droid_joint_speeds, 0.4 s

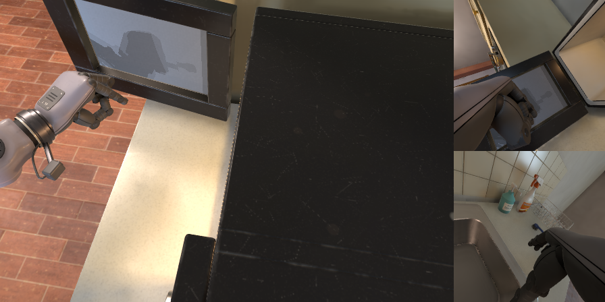R joints 29 8 81 -25 -89 57, 585 -424 104, 4 -1 -100, 45 -89 2, 96, tips 15 -12 123, 26 105 124, 5 106 125, -16 106 122, -40 102 103. L joints -28 40 94 -58 -65 123, 359 619 76, 43 61 -66, -21 -64 -74, 0, tips 21 -44 80, 20 -47 125, 5 -43 74, -11 -40 66, -27 -38 60. Torso joints 689. Base. Camera 611 253 543, -6 53 -85, 98 17 3

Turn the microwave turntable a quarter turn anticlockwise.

[-0.01, 0.00, 0.01, 0.00, -0.01, 0.00, 0.00, 0.000, 0.000, 0.000, 0.000, 0.000, 0.000, 0.000, 0.000, 0.000, 0.000, 0.000, 0.000, 0.000, 0.000, 0.000, -0.01, 0.01, 0.00, 0.00, 0.00, 0.01, 1.00, 0.000, 0.000, 0.000, 0.000, 0.000, 0.000, 0.000, 0.000, 0.000, 0.000, 0.000, 0.000, 0.000, 0.000, 0.000, 0.000, 0.108, 0.044, -0.380]
